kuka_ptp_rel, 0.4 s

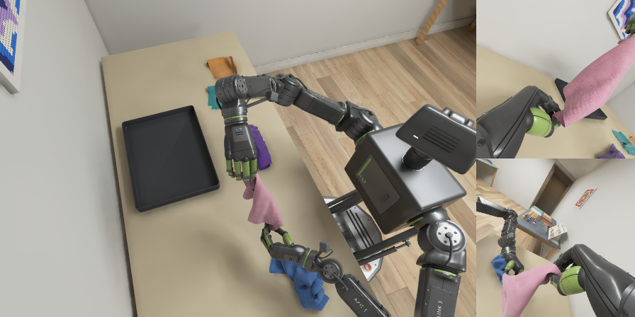R joints 115 29 -74 55 135 -83 -38, 523 -82 1162, 2 34 -94, 16 93 34, 0, tips 16 44 122, 20 58 125, 4 57 124, -13 54 122, -28 56 109. L joints 77 53 -87 124 16 -23 144, 468 2 914, 3 -96 -29, -100 -2 -3, 0, tips 15 -43 122, 21 -56 125, 4 -55 124, -12 -52 121, -28 -53 110. Torso joints 257. Base. Camera 669 256 1835, -17 -49 -85, -95 32 0

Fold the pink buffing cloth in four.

R: PTP_REL {A1 0.07, A2 9.62, A3 -3.45, A4 13.51, A5 -5.39, A6 7.38, A7 13.91}
L: PTP_REL {A1 22.12, A2 4.56, A3 -15.64, A4 -0.61, A5 19.30, A6 3.51, A7 -14.06}
